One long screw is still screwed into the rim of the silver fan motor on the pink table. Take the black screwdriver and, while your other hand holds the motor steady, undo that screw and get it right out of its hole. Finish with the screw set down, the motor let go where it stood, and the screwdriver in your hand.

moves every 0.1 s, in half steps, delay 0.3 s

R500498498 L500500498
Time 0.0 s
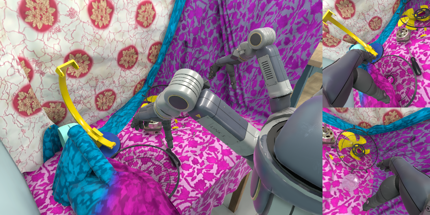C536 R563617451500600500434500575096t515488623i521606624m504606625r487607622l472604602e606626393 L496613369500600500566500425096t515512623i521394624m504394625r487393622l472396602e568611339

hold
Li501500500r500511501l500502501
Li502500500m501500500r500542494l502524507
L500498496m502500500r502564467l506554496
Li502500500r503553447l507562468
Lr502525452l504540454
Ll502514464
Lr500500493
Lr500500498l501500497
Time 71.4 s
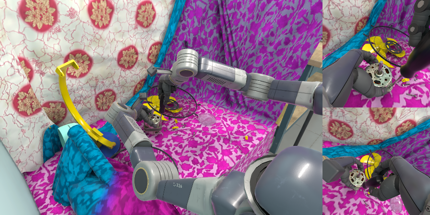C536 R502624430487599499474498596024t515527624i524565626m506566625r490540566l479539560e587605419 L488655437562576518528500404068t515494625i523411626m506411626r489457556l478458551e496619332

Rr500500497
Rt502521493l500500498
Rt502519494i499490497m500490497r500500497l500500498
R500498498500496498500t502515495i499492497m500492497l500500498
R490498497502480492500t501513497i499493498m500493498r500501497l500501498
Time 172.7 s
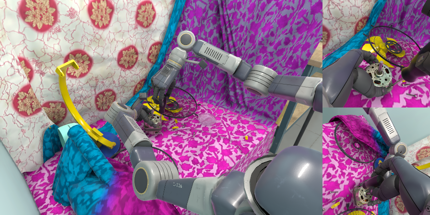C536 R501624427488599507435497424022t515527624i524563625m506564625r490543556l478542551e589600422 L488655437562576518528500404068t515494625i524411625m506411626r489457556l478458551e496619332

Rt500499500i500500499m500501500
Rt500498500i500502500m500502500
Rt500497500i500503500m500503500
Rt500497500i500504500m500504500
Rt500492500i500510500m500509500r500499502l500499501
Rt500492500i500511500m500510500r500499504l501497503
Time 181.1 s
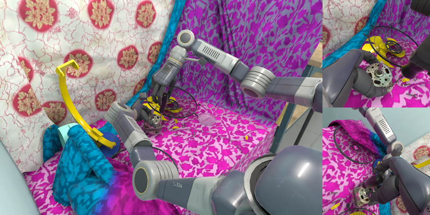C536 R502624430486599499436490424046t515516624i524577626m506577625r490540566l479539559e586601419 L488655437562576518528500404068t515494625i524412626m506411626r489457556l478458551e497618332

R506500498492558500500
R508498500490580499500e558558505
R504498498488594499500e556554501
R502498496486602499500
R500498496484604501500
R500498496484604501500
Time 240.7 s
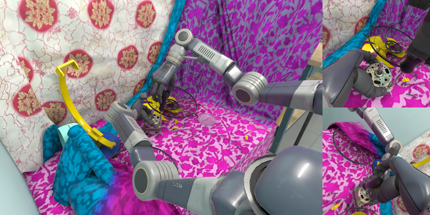C536 R501623432488599495435488425040t515520624i524575625m507576625r490541558l478540553e577603413 L488655437562576518528500404068t515494625i523412625m506411626r489457556l478458551e496619332

Rr500500504
Rl500500502
Rr500500501
Rl500500501
Rl500500501
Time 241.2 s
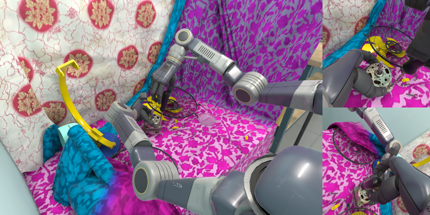C536 R501623432488599495435488425047t515516624i524577625m507578625r490540565l478540558e577603413 L488655437562576518528500404068t515494625i523412625m506411626r489457556l478458551e496619332

hold
R504498498498514500500
R506498498496540500500l501499501
R508500500492568498500
R504500498488592495500
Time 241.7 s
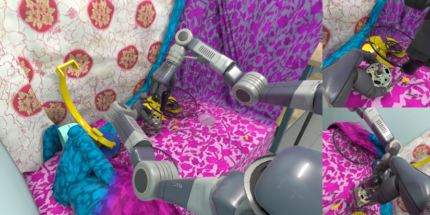C536 R501623432488599495434488426047t515516624i524577625m507578625r490540566l478540559e577603413 L488655437562576518528500404068t515494625i523412625m506411626r489457556l478458551e496619332

R502500498486604495500e533570476
R500498496484606495500
R500496496484606495500
R500498496486608495500
R500498498486608495500
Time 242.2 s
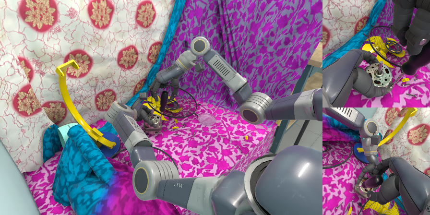C536 R502623432488599495401488495047t515516624i524577625m507578625r490540566l479539560e586621409 L488655437562576518528500404068t515494625i523412625m506411626r489457556l478458551e496618332

R500498498484608495500
R500498498486598495500
R500498496488580495500
R500498498492554496500
R502498498
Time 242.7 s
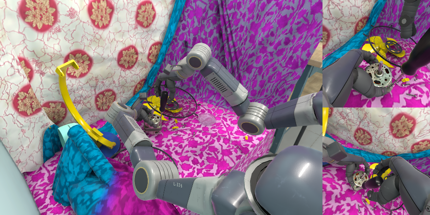C536 R502623432486599494444497583047t515516624i524577625m507578625r490540566l479539560e582626401 L488655437562576518528500404068t515494625i523412625m506411626r489457556l478458551e497618333

R502498498500504498500
hold
R502500498500500500500
hold
Rt500508500i500493500m500492500
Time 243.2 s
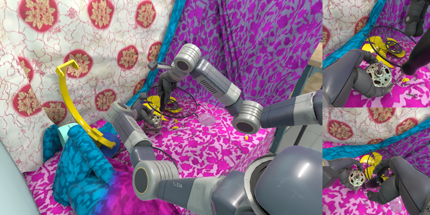C536 R502623432486599494474502596047t515516624i524577625m507578625r490540566l479539560e575622398 L488655437562576518528500404068t515494625i523412625m506411626r489457556l478458551e497618333

Rt500511500i500489500m500488500
Rt500511500i500489500m500488500
Rt500508500i500496500m500495500
Rt500501500i500496500m500497500 Lt501457491i499521499
Rt500498500i500501500
Rt501511497i499494499m499492497r500500498l500501498
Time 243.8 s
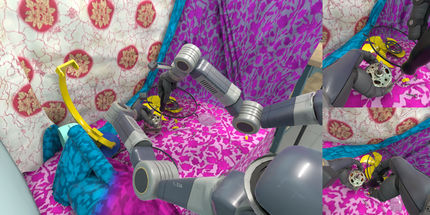C536 R502623432486599494474502596025t515526624i524567625m507566625r490540566l479539560e575622398 L488655437562576518528500404068t515494625i523412625m506411626r489457556l478458551e497618333

Rt502526491i498488496m499487494r500500497l500500497
Rt503533487i498484495m499484493l501500497
Rt502528489i498488496r500500497l501500497
Rt501521493i499490497m500486495r500500497
Rt500515496i499494498m500489496l500500498
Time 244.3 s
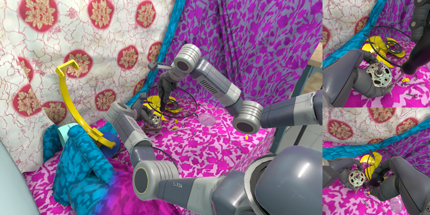C536 R502623432486599494474502596019t516529623i523563624m506564625r490540564l479539558e575622398 L488655437562576518528500404068t515494625i524412626m506411626r489457556l478458551e497618332

Rt500512497i499495499m500491497r500500497l500500498
R496498496502486496500t499508498i499498500m500494498l500500498
R486498491509458490500t499507498i500499500m500495498r500501497l500501498
R481498489513430487500t499505499i500499500l500501498
R478498491513408487500r500501498
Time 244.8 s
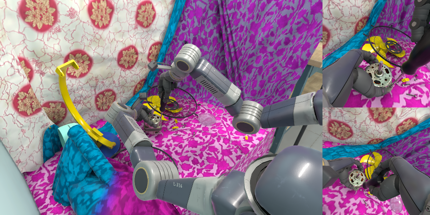C536 R502623432487599494472502596020t516529624i523562625m506564625r490540560l479539554e575622398 L488655437562576518528500404068t515494625i524412626m506411626r489457556l478458551e497618332

R484500493511396491500t499508498i499498499m500493498l500501498
R492500496506392494500t500511497i499497499r499501499
R498500496502392498500t500512497r499501499l500501499
R502500496502392502500t500513497i500497499m499492497
R508500494506392504500i500496499r500501499
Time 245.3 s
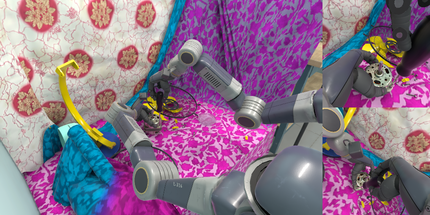C536 R497623430500600500412500548021t515528624i523562625m507564625r491541557l478541552e578621402 L488655437562576518528500404068t515494625i524412626m506411626r489457556l478458551e497618333

R517500489510392507500r500502499
R519502487512402509500t499511497m500492497
R519502487514420509500t499510497i499497499
R515502489512446507500t499509497i499498499m500493497
R508500494506476504500t499509498
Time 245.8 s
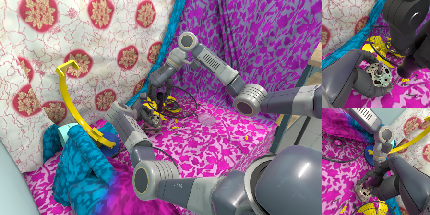C536 R499623428495600505414498450020t516529624i524562625m506564625r490543556l478541551e579612409 L488655437562576518528500404068t515494625i524412626m506411626r489457556l478458551e497618332

Rt499507498i500499500m500494498
R502500498t499508498
Rt499509498i500498500
Rt500505499i500499500m500497499
Rt500499500i500500499m500499500
Rt500498500i500502500m500501500
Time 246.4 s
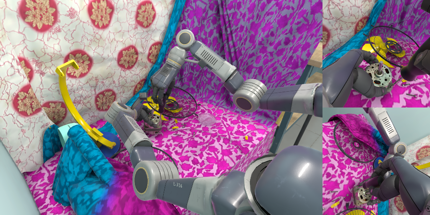C536 R501623427489599509435499424020t515528624i524563625m506564625r490543556l478541551e578609411 L488655437562576518528500404068t515494625i524412626m506411626r489457556l478458551e497618332

Rt500497500i500503500m500503500
Rt500497500i500505500m500504500
Rt500492500i500509500m500510500r500499502l500499501 Lt503457491
Rt500491501i500511501m500511500r500500504l501497503
Ri500509501r500499504l501498505
Rt500496500r500497504
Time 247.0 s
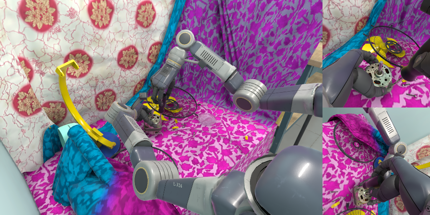C536 R501623427489599509434499425026t515525624i524565625m506567625r490543556l478541551e578609411 L488655437562576518528500404068t515494625i524412626m506411626r489457556l478458551e497618332

Ri500502500r500497504
Rr500500503l500501503
Ri500501500r500501504l500500504
Rr500500502
Rr500500502
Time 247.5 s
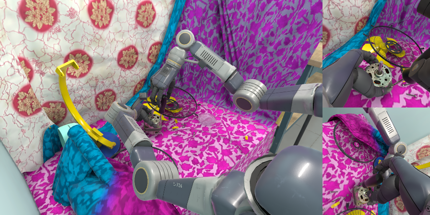C536 R501623427489599509434499425046t515516624i524577625m506578625r490540562l479539556e578609411 L488655437562576518528500404068t515494625i524412626m506411626r489457556l478458551e497618332

Rr500499501
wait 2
R504498496496526502500
R506498496494556506500
R504500496492582508500
R502498498489600509500
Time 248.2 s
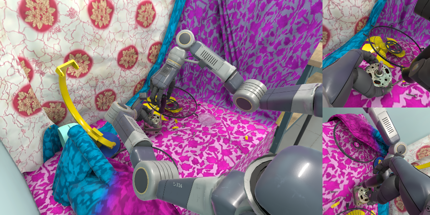C536 R501623427489599509434499425047t515516624i524577625m506578625r490540566l478539560e578609411 L488655437562576518528500404068t515494625i524412626m506411626r489457556l478458551e497618332

R502498498487606509500
R500498496487606509500
R500498496487606511500
R500498498487608511500
R500498498487608509500e469500472
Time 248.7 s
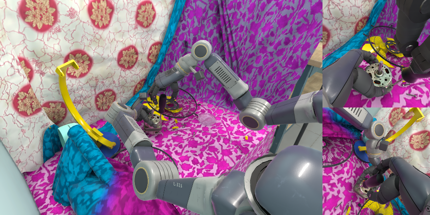C536 R502623427489599509401489494047t515516624i524577625m506578625r490540566l479539560e585626404 L488655437562576518528500404068t515494625i524412626m506411626r489457556l478458551e497618332

R500500498487604509500
R500500498490590507500
R500498498494568506500
R502498498496538502500
hold
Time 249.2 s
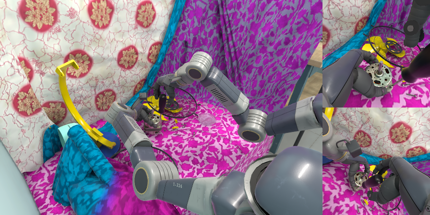C536 R501623427487599508445486582047t515516624i524577625m506578625r490540566l479539560e579630394 L488655437562576518528500404068t515494625i524412626m506411626r489457556l478458551e496619333

hold
hold
R498498500500500498500
R496498500498500496500
hold
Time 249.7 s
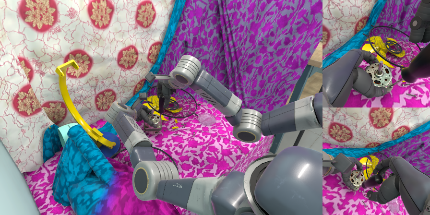C536 R501623426487599509474488596047t515516624i524577625m506578625r490540566l479539560e574627391 L488655437562576518528500404068t515494625i524412626m506411626r489457556l478458551e496619332

hold
hold
Rt500508500i500492500m500491500
Rt500512500i500488500m500488500
Ri500488500m500488500
Rt500505500i500494500m500494500
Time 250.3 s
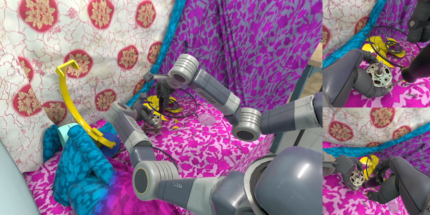C536 R501623427490599508474490596047t515516624i524577625m506578625r490540566l479539560e573625392 L488655437562576518528500404068t515494625i524412626m506411626r489457556l478458551e496619332

Rt500503500i500497500m500497500
Rt500499500
Rt501511497i499494498m500494497r500500499l500500499
Rt501516495i499492497m500492496r500500497l501500497
Rt501512497i499494498m500495498
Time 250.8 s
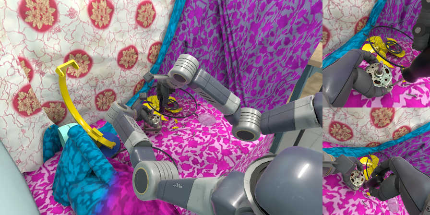C536 R501623427489599508474489596024t515526624i524565626m506565626r490540566l479539560e573625392 L488655437562576518528500404068t515494625i524412626m506411626r489457556l478458551e496619332

Rt501512497m500494498r500500497
Rt501513497i499494499m500493498r500500497l501500497
hold
Rt501514496i499493498m500492497r500500497
R498498504500486496500t500512497m500493498r500500497l500500498
R489498509497460488500t500510498i499495499l500500498
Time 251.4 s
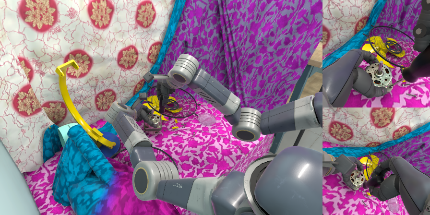C536 R501623427489599508474490596020t516528624i524563625m506564625r490540562l479539556e573625392 L488655437562576518528500404068t515494625i524412626m506411626r489457556l478458551e496619332

R485498513495432484500t500509498i499496499m500494498r500501498l500501498
R485498513495408486500m500495498
R489500509497396490500t500509498r500501499l500501499
R496500506498392494500t500508498i500497499r499501499l500501499
R500500502498390498500t500507498i500498499m500496498
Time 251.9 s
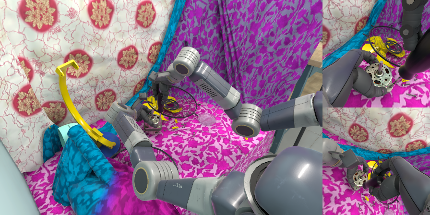C536 R498623428497600503439496579021t515528624i524562625m506564625r491540558l479540553e574624395 L488655437562576518528500404068t515494625i524411626m506411626r489457556l478458551e497619333

R504500500500390502500m500497499r499501499l500501499
R510500499502392506500t500506499r500502499
R518500497503392510500t500510497i499496499m500495498
R522500497505400514500t501513497i499495499m499493498
R522502497507418516500
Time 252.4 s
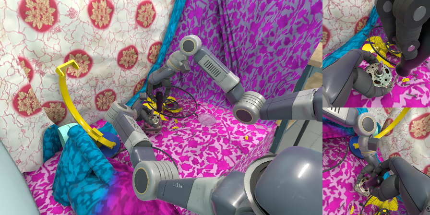C536 R497623430500600501401500488021t515528624i524563625m506564625r490541557l478541551e577617405 L488655437562576518528500404068t515494625i524412626m506411626r489457556l478458551e496619332

R518500497505446512500i499494499
R510500497504478506500
R502500498502496502500t500510498i499495499
Rt500508498i499496499m500494498
Rt499506498i499497499m501495498
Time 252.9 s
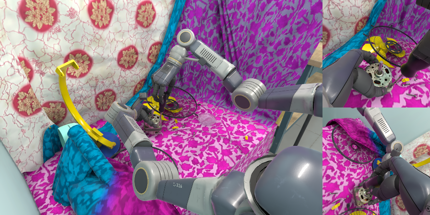C536 R501623429487599501435492425020t516529624i524563625m506564626r490543556l478542551e577608410 L488655437562576518528500404068t515494625i524412626m506411626r489457556l478458551e496619332

R502500498t499505499i499498500m501496499
Rt500503499i500499499m500497499
Rt500502500i500499500m499499500
Rt501500500i500501500m499501500
Rt500499500i500502500m500502500
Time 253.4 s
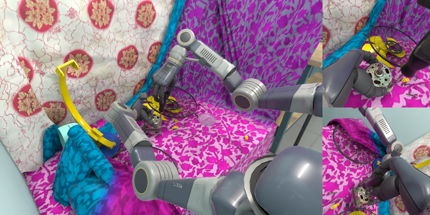C536 R501623429487599501435492424021t515527624i524562626m506564626r490543556l478542551e577608410 L488655437562576518528500404068t515494625i524412626m506411626r489457556l478458551e496619332

Rt500497500i500504500m500504500
Rt500496500i500505500m500505500
Rt500489500i500514500m500512500r500499502l500500503
Rt500492500i500512500r500498506l500499503
Rr500499504l501498506
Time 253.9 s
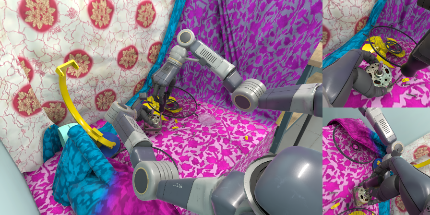C536 R501623429487599501435492424026t515525624i524565625m506567626r490543556l478542551e577608410 L488655437562576518528500404068t515494625i524412626m506411626r489457556l478458551e496619332

Rr500499503
Rm501500500r500500502l500500503
Rl500500502
Rr500500502l500500502
Rr500500502
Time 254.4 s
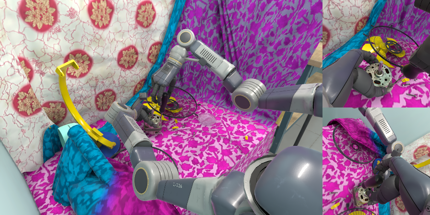C536 R501623429487599501435492424047t515516624i524578625m506578626r490541562l479540557e577608410 L488655437562576518528500404068t515494625i524412626m506411626r489457556l478458551e496619332

Rr500500502
Rr500500502l500499501
hold
R502498498500504500500r500499501
R498498496496526500500r500499501
R494498494492554500500
R496498494490580499500
R500498496490598499500
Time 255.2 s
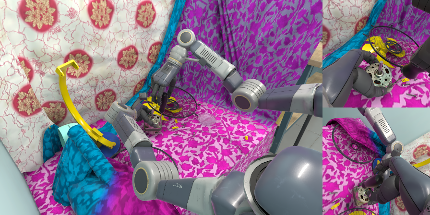C536 R501623429487599502432492427047t515516624i524578625m507578626r490540565l478539560e577608410 L488655437562576518528500404068t515494625i524412626m506411626r489457556l478458551e496619332

R500498498488606499500
R500498496488608501500
R500498496490608501500
R500498498490608501500
R500498498488608501500
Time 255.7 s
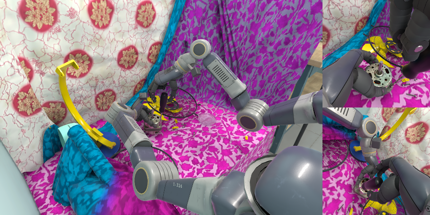C536 R501623429489599502401489504047t515516624i524578625m507578626r490540566l478539560e582624403 L488655437562576518528500404068t515494625i524412626m506411626r489457556l478458551e496619332

R500498496490606501500
R500498496492590500500
R500498498494568500500
R502500498496538500500
R502500498
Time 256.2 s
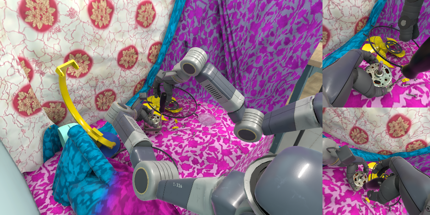C536 R500623428489599503451492587047t515516624i524578625m507578626r490540566l478539560e576628393 L488655437562576518528500404068t515494625i524412626m506411626r489457556l478458551e496619333

R502498500500502498500
hold
hold
R508500500498500504500
R514500503498500508500
